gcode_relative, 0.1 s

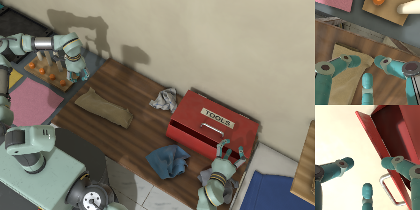R 495 -557 208, 99 -2 -13, -5 86 -50, 50, tips 0 -33 146, 29 17 146, -28 16 146. L 488 225 115, 0 0 -100, 65 76 0, 26, tips 0 21 147, 18 -10 147, -19 -10 147. Base. Camera -85 -412 1232, 49 18 -85, 49 -87 10

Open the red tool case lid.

T1 G91 G1 X0.8 Y0.0 Z5.2 A-0.2 B-1.1 C0.0 S48.6
